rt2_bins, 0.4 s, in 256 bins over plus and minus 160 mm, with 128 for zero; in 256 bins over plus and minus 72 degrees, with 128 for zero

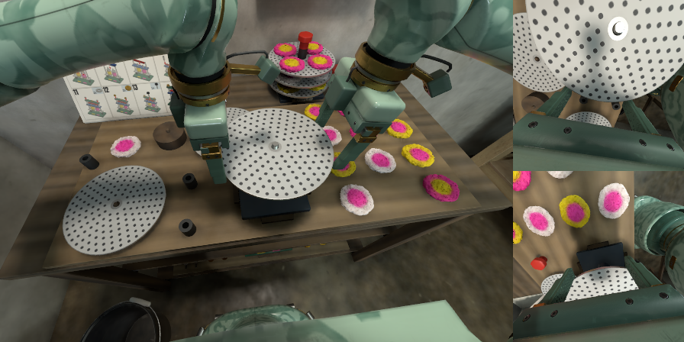R 437 -171 156, 0 17 -99, -100 -2 0, 92. L 434 31 154, -1 2 -100, -100 -1 1, 92. Base. Head -7 56. Camera 206 -9 429, 55 -7 -83, -12 -99 0

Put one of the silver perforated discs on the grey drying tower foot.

0 127 127 123 128 128 128 44 128 128 123 128 128 128 43 128 128 128 128 128
